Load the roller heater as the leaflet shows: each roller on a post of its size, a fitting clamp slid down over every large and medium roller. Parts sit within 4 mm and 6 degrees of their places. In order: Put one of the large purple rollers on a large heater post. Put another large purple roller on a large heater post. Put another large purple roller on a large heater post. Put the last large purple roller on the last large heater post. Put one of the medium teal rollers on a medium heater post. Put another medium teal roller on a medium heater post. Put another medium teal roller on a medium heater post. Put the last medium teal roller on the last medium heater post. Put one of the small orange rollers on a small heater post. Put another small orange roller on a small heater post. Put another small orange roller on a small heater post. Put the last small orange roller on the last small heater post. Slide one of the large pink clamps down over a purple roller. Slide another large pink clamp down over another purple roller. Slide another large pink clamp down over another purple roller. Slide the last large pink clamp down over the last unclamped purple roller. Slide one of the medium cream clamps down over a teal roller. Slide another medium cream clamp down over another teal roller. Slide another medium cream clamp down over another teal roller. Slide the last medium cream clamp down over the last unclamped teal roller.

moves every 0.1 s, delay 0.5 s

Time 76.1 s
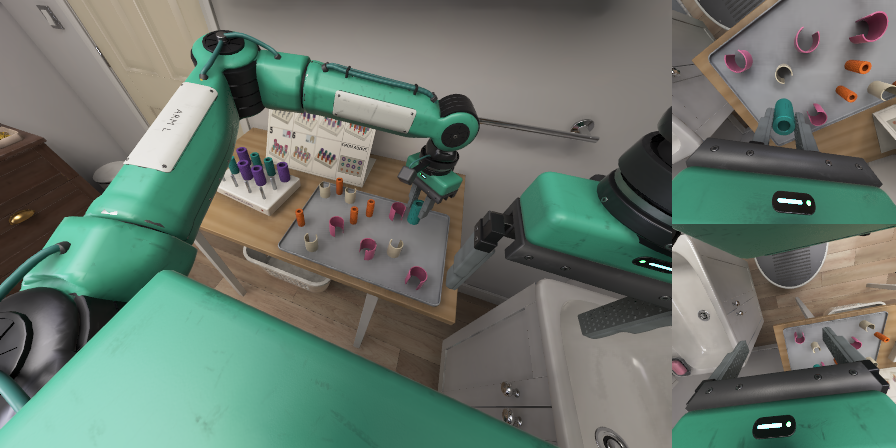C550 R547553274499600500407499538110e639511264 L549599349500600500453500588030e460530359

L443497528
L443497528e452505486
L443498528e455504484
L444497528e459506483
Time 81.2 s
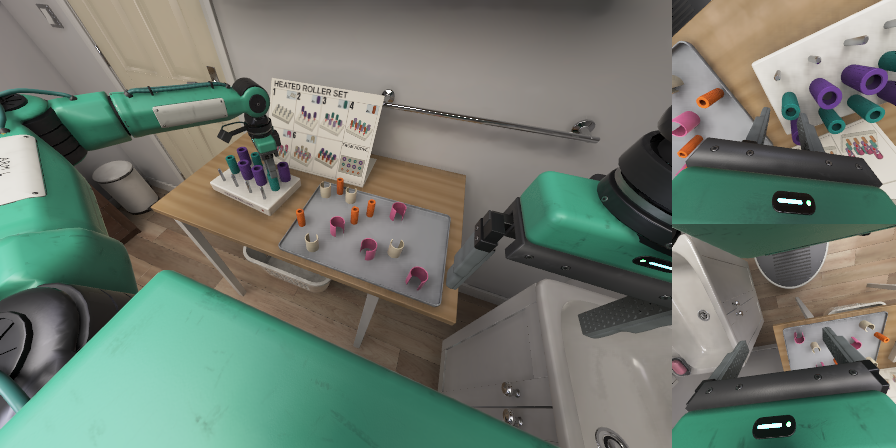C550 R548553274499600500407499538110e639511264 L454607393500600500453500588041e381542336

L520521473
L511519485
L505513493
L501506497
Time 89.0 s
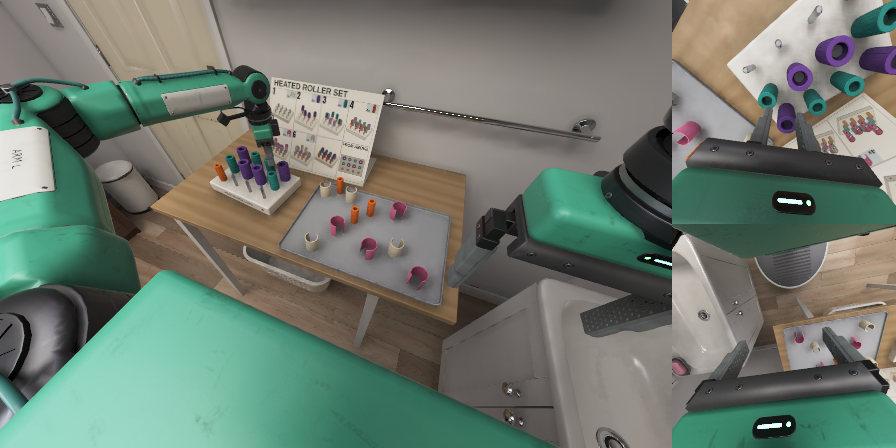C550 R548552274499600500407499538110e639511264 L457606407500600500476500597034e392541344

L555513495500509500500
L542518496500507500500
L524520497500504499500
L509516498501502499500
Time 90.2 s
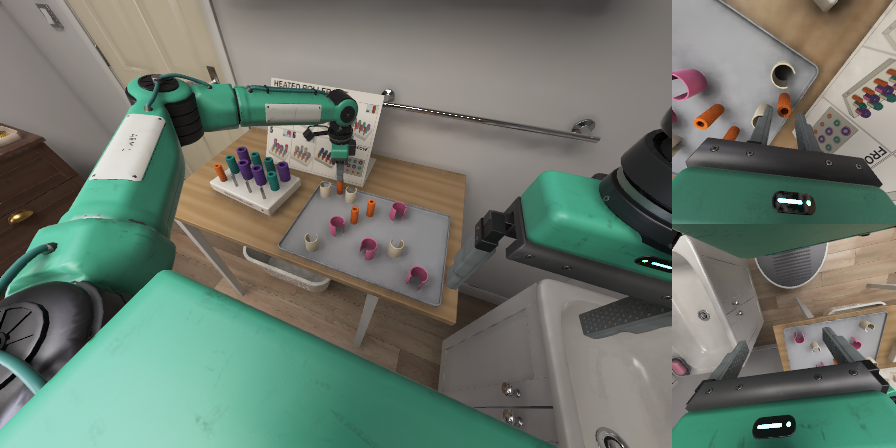C550 R547553274499600500407499538110e639511264 L505618403500600500504500600034e425544359

L500516499
hold
hold
hold
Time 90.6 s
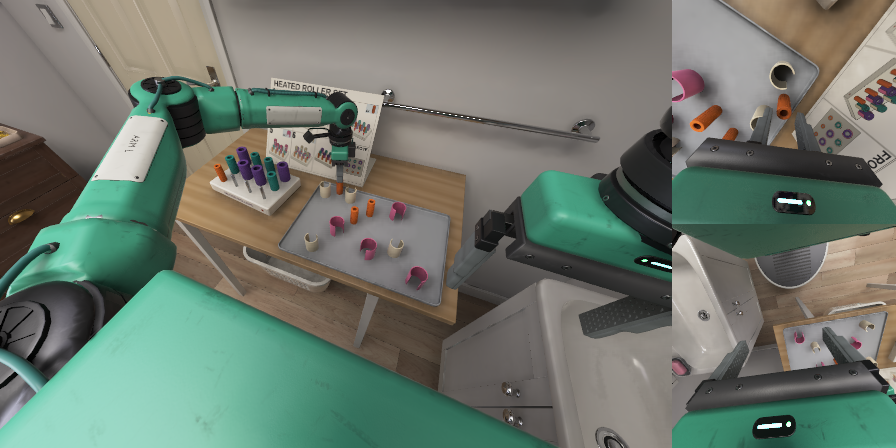C550 R547553274499600500407499538110e639511264 L505621404500600500504500600034e425546360

hold
hold
hold
L499499499
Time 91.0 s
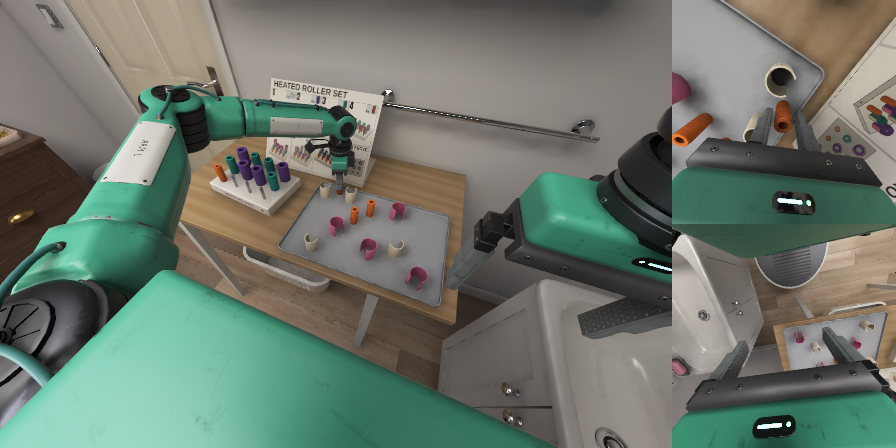C550 R547553274499600500407499538110e639511264 L505628404500600500504500600034e426549360

hold
hold
hold
L500499499500500500485
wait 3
L500493499500500500496
L500484499
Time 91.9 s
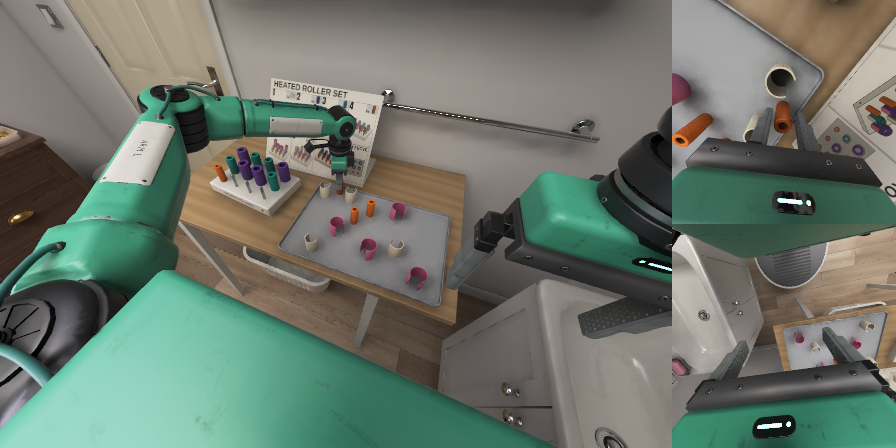C550 R547553274499600500407499538110e639511264 L505628404500600500504500600032e426548360

L500472499
L500463499
L494455498e495480497
L485450498e487477494
L470455498e476482491
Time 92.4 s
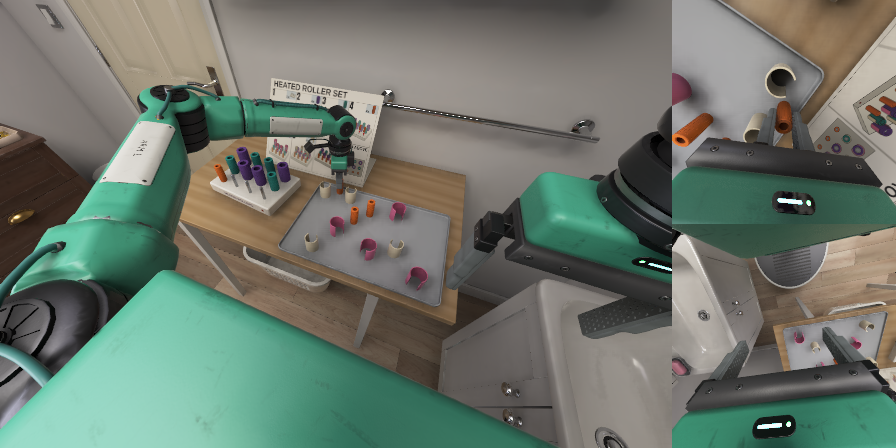C550 R547553274499600500407499538110e639511264 L505627404500600500504500600023e426548360

L453469498e464489487
L441483498
L437491498
L436496498
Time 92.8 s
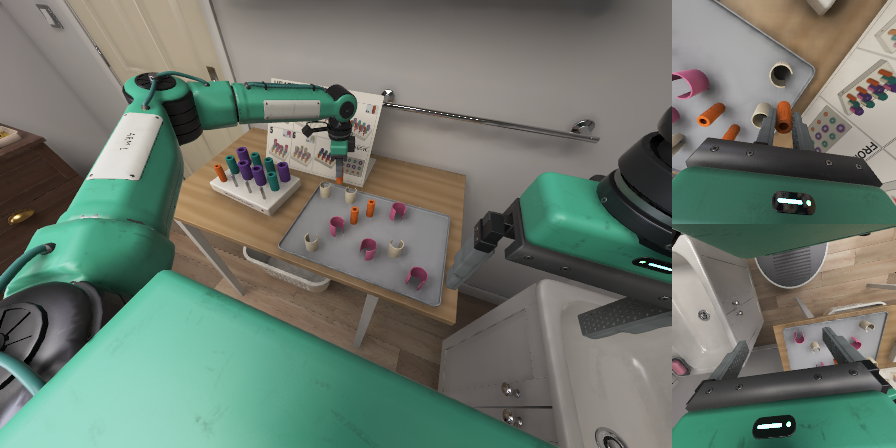C550 R547553274499600500407499538110e639511264 L503610404500600500504500600023e421539358

L437497498e457506476
L437496497e460503474
L437495497
L437496497
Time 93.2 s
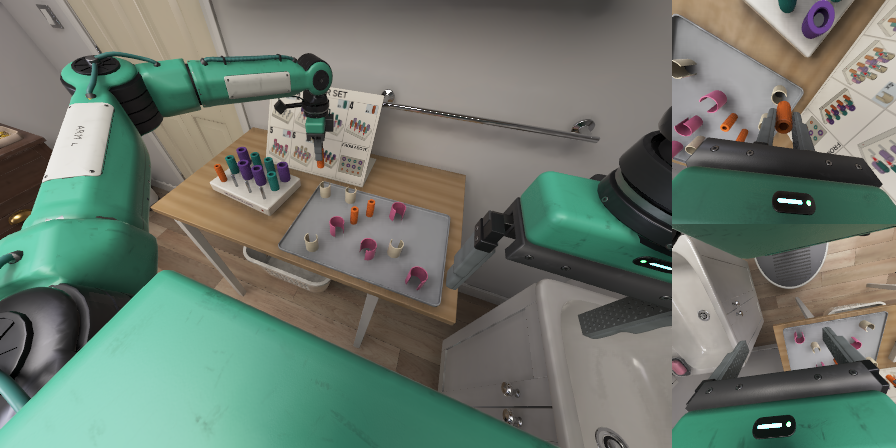C550 R547553274499600500407499538110e639511264 L483598403501600500504500600023e402537350

L437497498
L438499498
L441501498e476507475
L452505497
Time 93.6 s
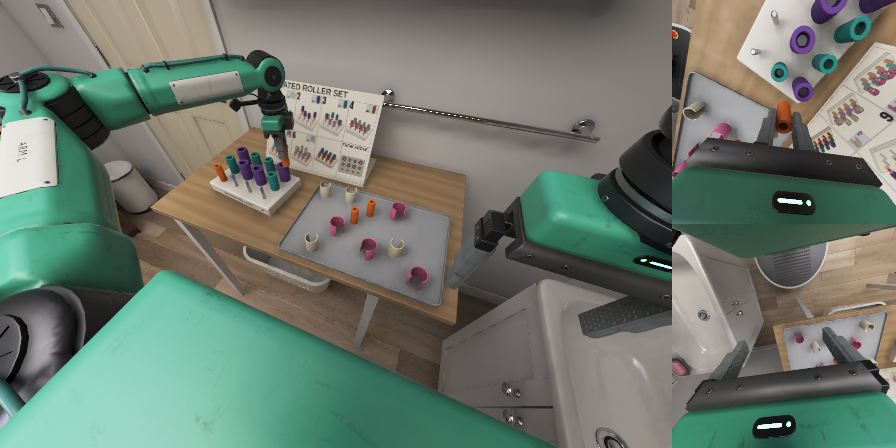C550 R548553274499600500407499538110e639511264 L459597403501600500504500600023e388538342

L469509498
L484509499
hold
L500500499
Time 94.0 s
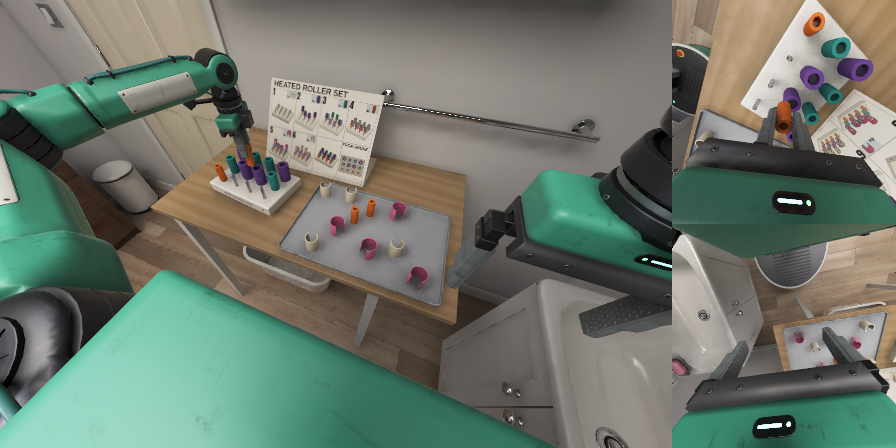C550 R548553274499600500407499538110e639511264 L428597402501600500504500600023e371544326

hold
hold
L500498498
hold
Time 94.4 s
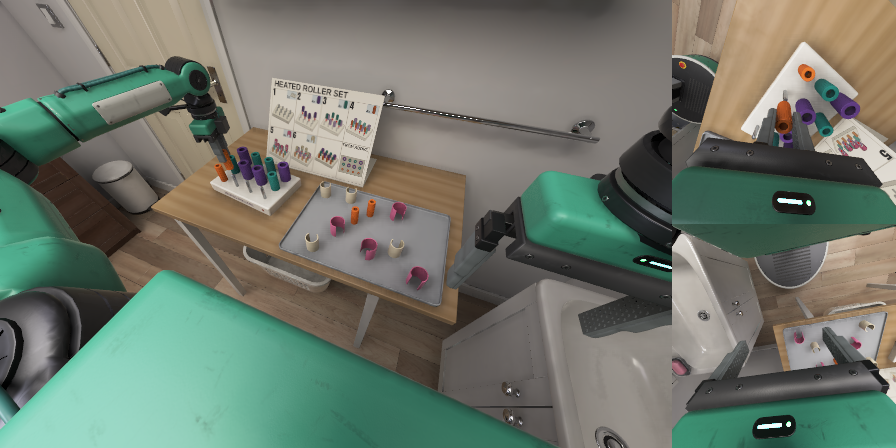C550 R548553274499600500407499538110e640511264 L417600402500600500504500600023e368546323

L501498498
hold
L501498498
hold
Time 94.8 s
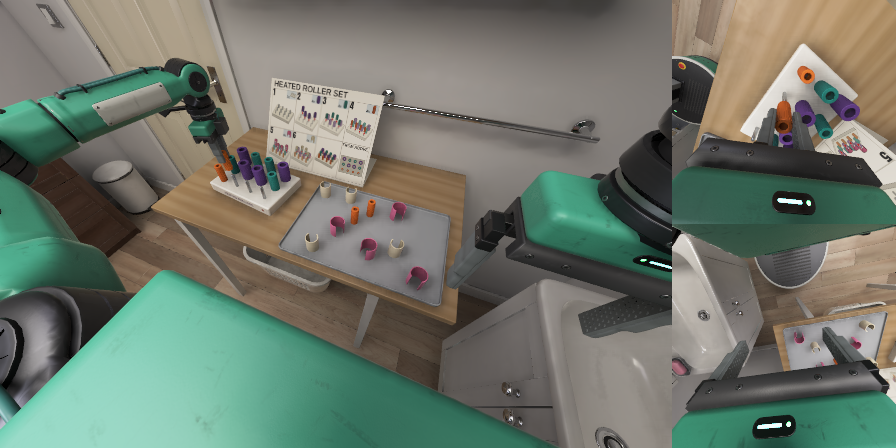C550 R548553274499600500407499538110e640511264 L416601402500600500504500600023e368546322

hold
L500504500
L500509501
L500512501
L501511500
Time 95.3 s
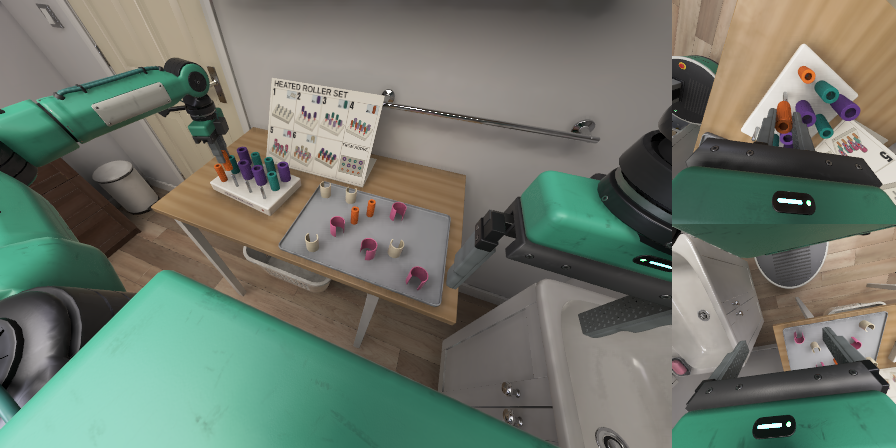C550 R548553274499600500407499538110e639511264 L416600402500600500504500600023e368546322

L501511499
L501512498
L500518498
L500523499
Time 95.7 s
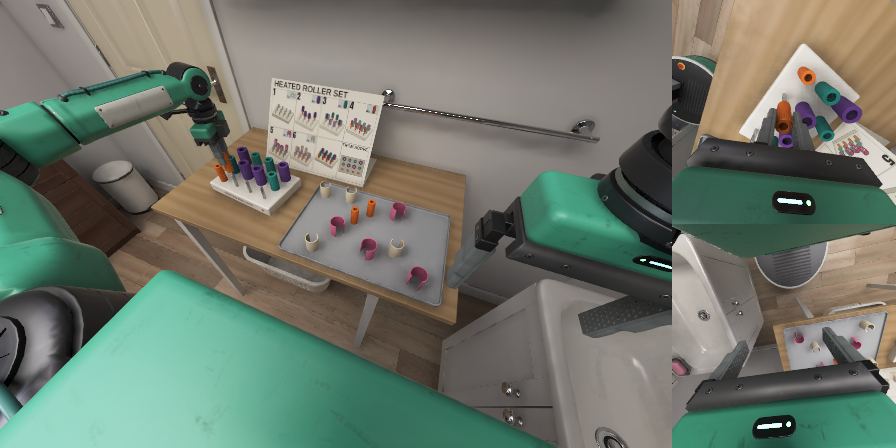C550 R548553274499600500407499538110e639511264 L416603402500600500504500600023e368546323

L500523499
L501519499
L501510499
L500502499
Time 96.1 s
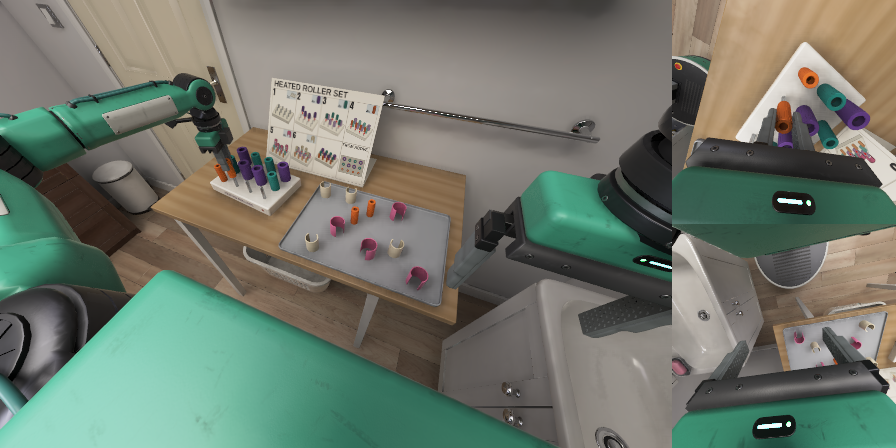C550 R548553274499600500407499538110e639511264 L416609402500600500504500600023e368548323

hold
hold
hold
hold
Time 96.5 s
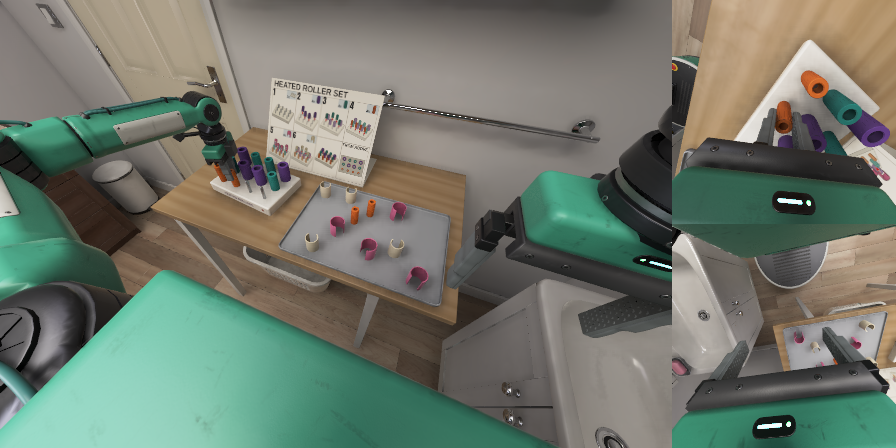C550 R548553274499600500407499538110e640511264 L416619402500600500504500600023e368550324

L500499499500500500511
hold
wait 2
L501489498
L501473498e500492499
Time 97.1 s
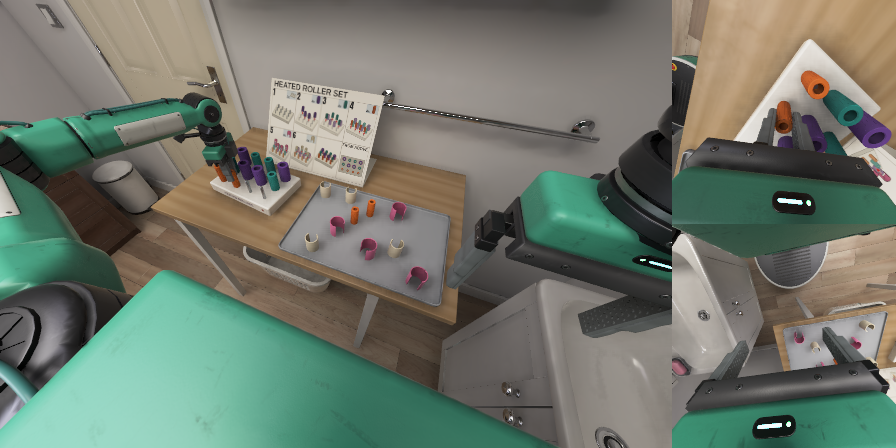C550 R548553274499600500407499538110e639511264 L416619402500600500504500600023e368550324

L511465495
L529467489
L545477484
L555489481
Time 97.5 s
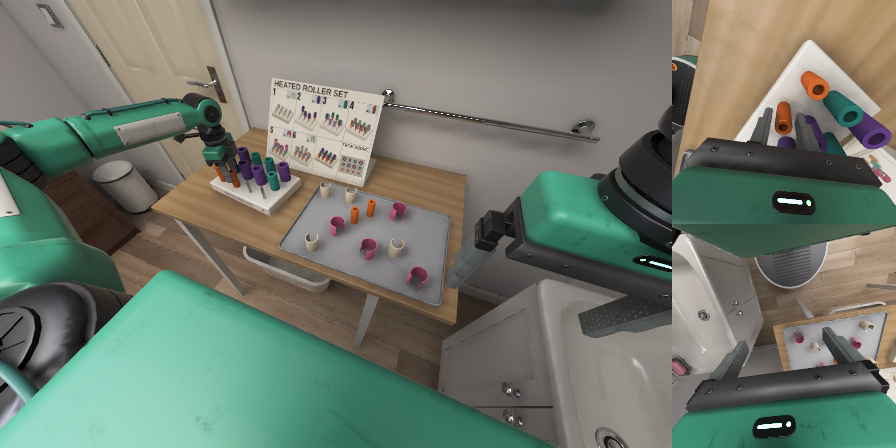C550 R548553274499600500407499538110e639511264 L416619402500600499504501600034e368550324

L560499479e520491521
L561502478500500500500
L561501478
L561502478
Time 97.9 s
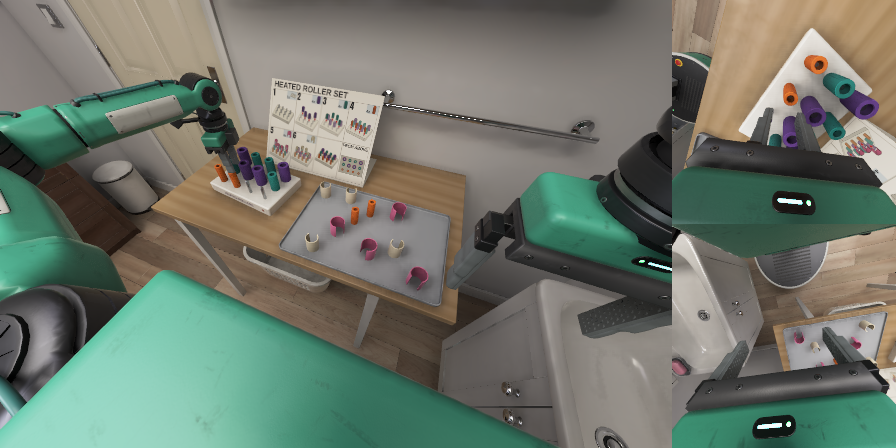C550 R548553274499600500407499538110e640511264 L424606400501600500504500600034e369547324

L561502479e533491527
L560502478e536491527
L561502478e540493527
L561502478e543495526
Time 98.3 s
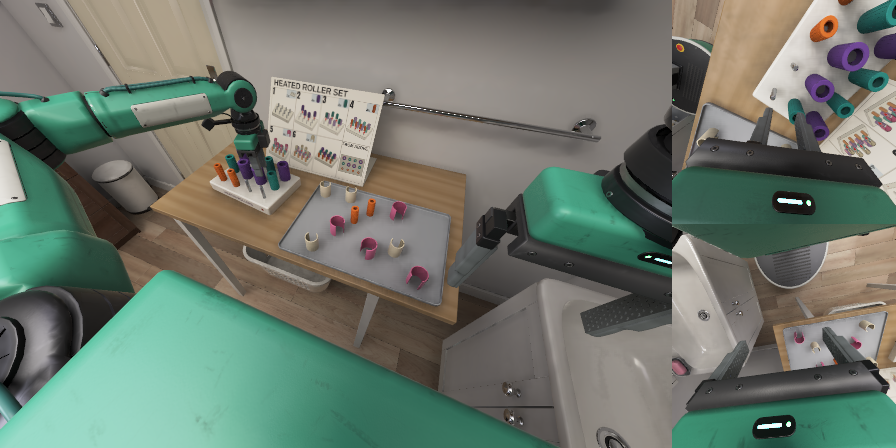C550 R548552274499600500407499538110e639511264 L449605391500600500504500600034e376543332

L561502478e548495525
L560503479e551496523
L558507480e553500521
L554514480e552505518
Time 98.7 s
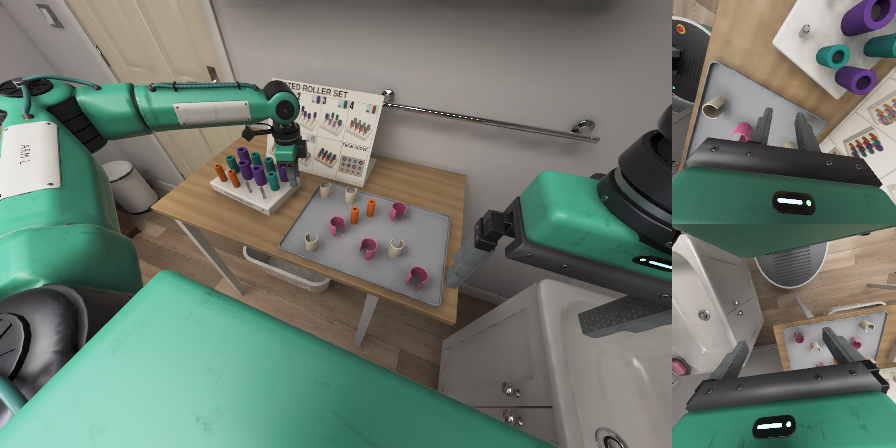C550 R548553274499600500407499538110e639511264 L475607383500600500504500600034e389540343

L542519484e542508513
L524521491e527510508
L509516496
hold
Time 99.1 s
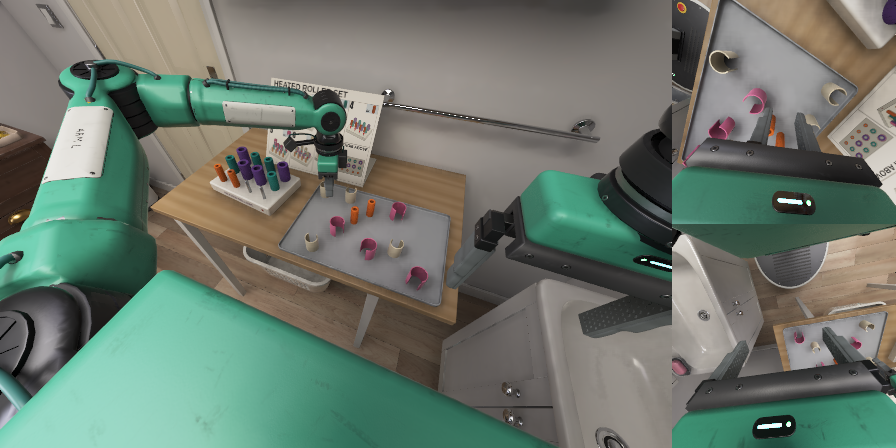C550 R547553274499600500407499538110e639511264 L504609373500600500504500600034e414538356

hold
hold
hold
hold
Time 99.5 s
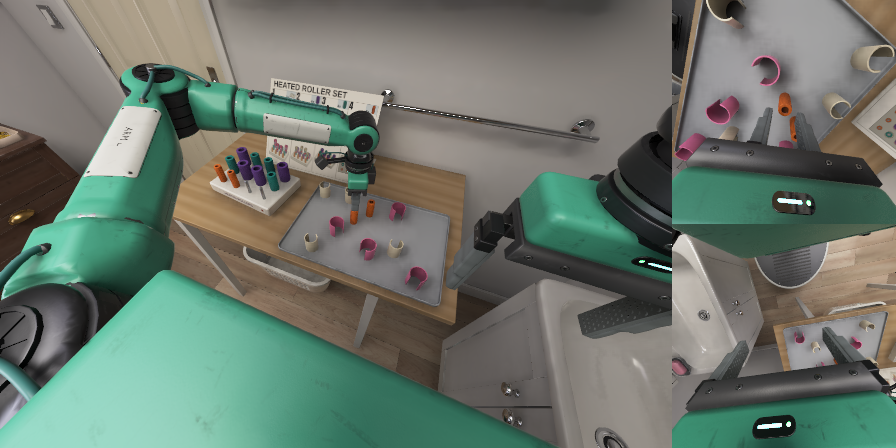C550 R547553274499600500407499538110e638511264 L516617369500600500504500600034e425540359

hold
L499500501
hold
hold
hold
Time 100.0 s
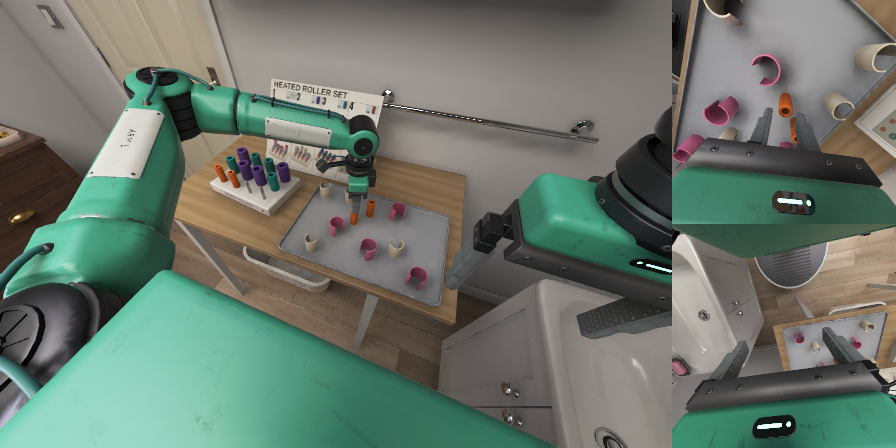C550 R547553274499600500407499538110e639511264 L516618369500600500504500600034e426541359

L500510499
L500520500
L500523500
L500520499
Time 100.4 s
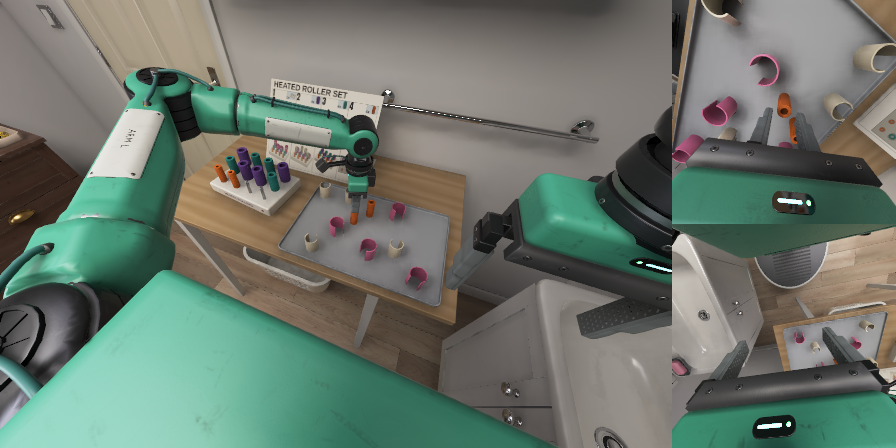C550 R547553274499600500407499538110e639511264 L516618369500600500504500600034e426542359

L499511499
L499503499
hold
hold
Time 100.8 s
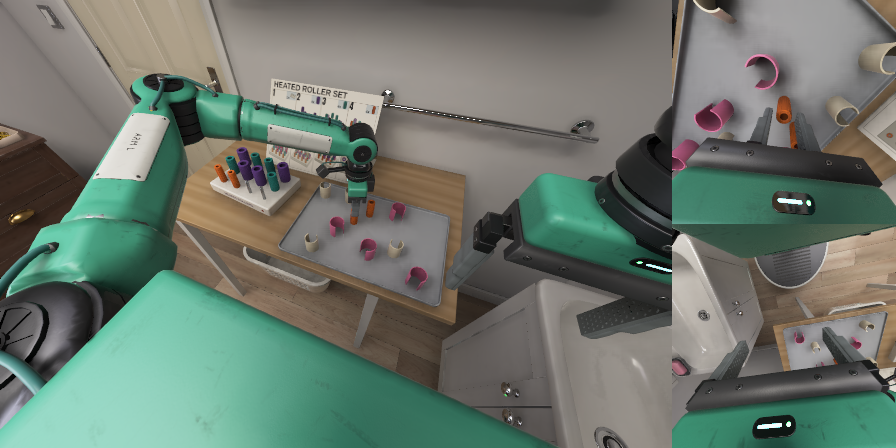C550 R547553274499600500407499538110e639511264 L516624370500600500504500600034e427544360

L500499499500500500485
hold
hold
hold
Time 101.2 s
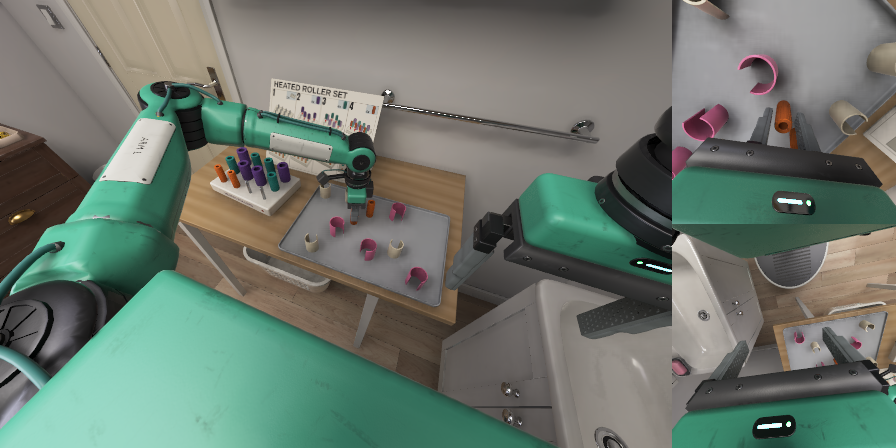C550 R547553274499600500407499538110e639511264 L516628369500600500504500600034e427547360

L500497499
L500487499500500500495
L500474499e498484498
L499460499
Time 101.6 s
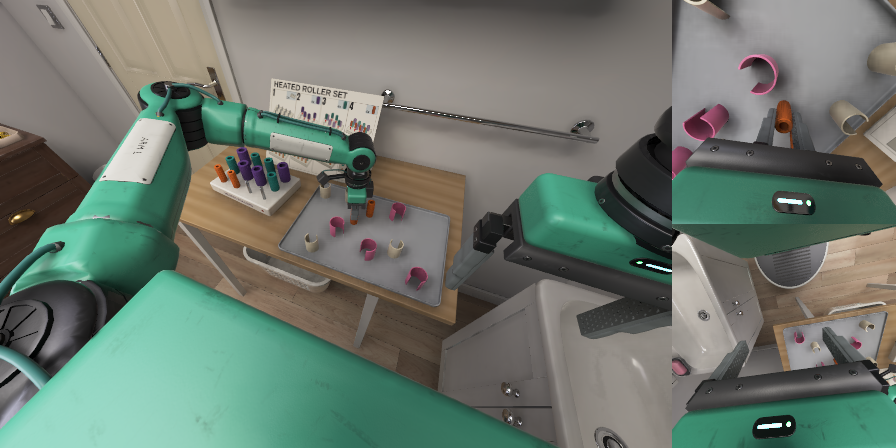C550 R547553274499600500407499538110e639511264 L516628369500600500504500600023e427547360

L497451499
L487450502
L473456506
L457469512e463489487
L445483515e454496483
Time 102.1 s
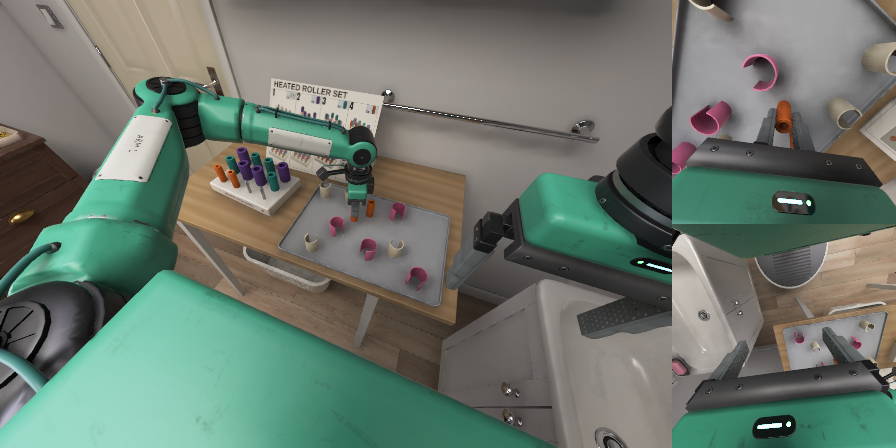C550 R547553274499600500407499538110e639511264 L516623369500600500504500600023e427543360

L440492517e451502480
L439496517
L440496517
L440496517501500501500
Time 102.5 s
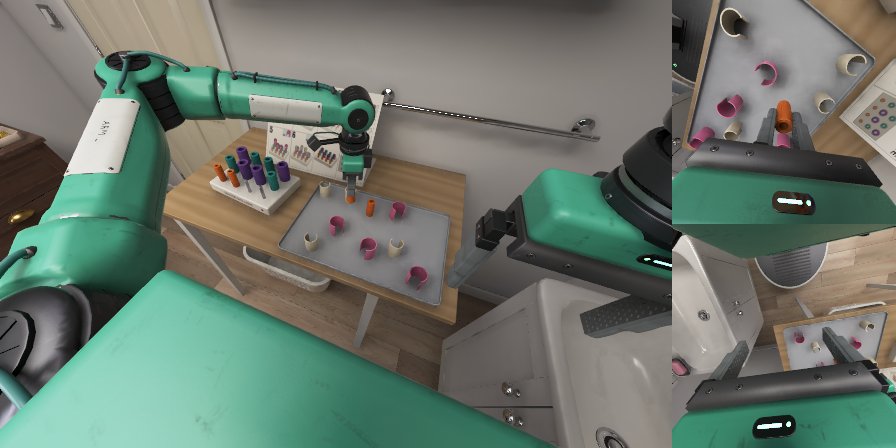C550 R547553274499600500407499538110e639511264 L508601372501600500504500600023e414534355

L440496516e463509475
L440496516e466507474
L440496517e469507474
L441497517e473510476
